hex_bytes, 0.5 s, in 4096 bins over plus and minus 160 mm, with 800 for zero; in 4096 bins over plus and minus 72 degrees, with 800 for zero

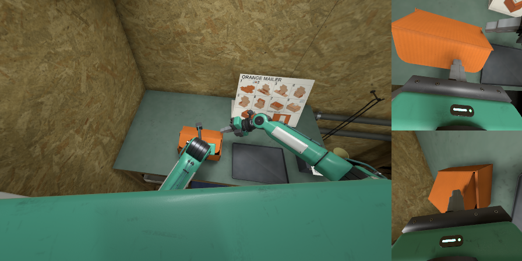R 145 700 441, -75 64 17, 63 77 -14, 0. L 42 681 336, 16 86 48, 98 -9 -17, 0. Base. Head -3 58. Camera 851, 0 85 53, 100 0 0

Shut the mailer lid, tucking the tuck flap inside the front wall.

7A66F49A27357C37DCFFF7FC8017F9800800800FFA800800800800800
